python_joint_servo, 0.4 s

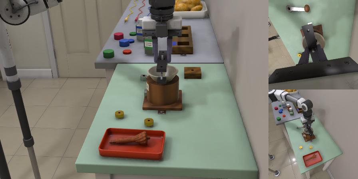R joints -15 103 89 85 77 92 28, 737 -276 147, 0 0 -100, 99 -15 0, 27. Torso joints 603. Camera 637 -1213 512, 1 90 -44, 100 -4 -5
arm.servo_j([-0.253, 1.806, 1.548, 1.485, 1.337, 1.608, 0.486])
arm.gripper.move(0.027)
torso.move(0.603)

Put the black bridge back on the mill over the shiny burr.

arm.servo_j([-0.258, 1.794, 1.559, 1.498, 1.348, 1.594, 0.481])
arm.gripper.move(0.000)
